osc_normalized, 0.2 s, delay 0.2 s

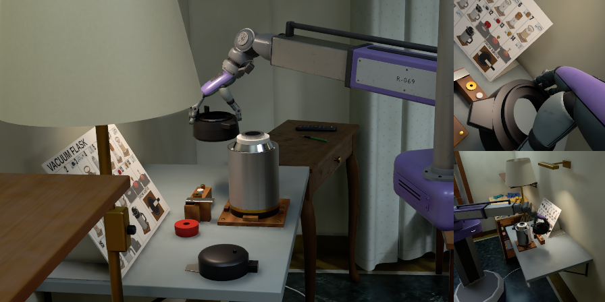R 586 540 229, 0 -3 -100, 9 100 -3, 93, tips 14 -18 118, 22 110 115, 5 112 120, -12 109 117, -29 103 98. Base. Camera -1286 804 694, 95 -15 -28, -17 -99 -4

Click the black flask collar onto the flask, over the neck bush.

[-0.239, -0.102, 0.163, 0.000, 0.001, -0.223, -1.00, 0.000, 0.000, 0.000, 0.000, 0.000, 0.000, 0.000, 0.000, 0.000, 0.000, 0.000, 0.000, 0.000, 0.000, 0.000, 0.000, 0.000, 0.000]
